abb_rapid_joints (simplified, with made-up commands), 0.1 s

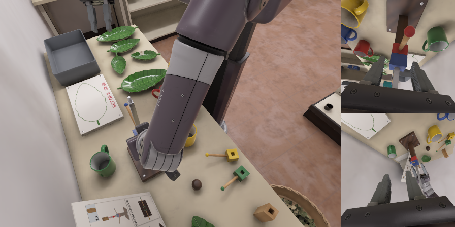R joints 34 29 24 133 -73 -46 -7, 367 -206 368, 50 50 -71, -70 71 1, 35. L joints 5 83 0 63 -140 -59 36, 517 104 215, -21 -57 -79, 94 -35 1, 58. Torso joints 987. Base. Camera 644 333 694, -42 -38 -82, -65 76 -2
T_ROB_R: MoveAbsJ [33.6,28.6,23.7,133.1,-73.4,-46.3,-6.6], v10, fine, tool0;
T_ROB_R: g_MoveTo 34.7;
T_ROB_L: MoveAbsJ [5.0,82.8,-0.2,62.7,-140.1,-59.4,36.2], v10, fine, tool0;
T_ROB_L: g_MoveTo 58.2;
Set_torso [987.4];
Set_base [0.0,0.0,0.0];

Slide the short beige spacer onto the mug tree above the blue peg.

T_ROB_R: MoveAbsJ [33.6,28.6,23.8,133.1,-73.3,-46.3,-6.6], v10, fine, tool0;
T_ROB_L: MoveAbsJ [8.6,78.4,1.0,67.3,-139.3,-58.1,35.5], v200, fine, tool0;
Set_base [-0.1,0.2,0.0];
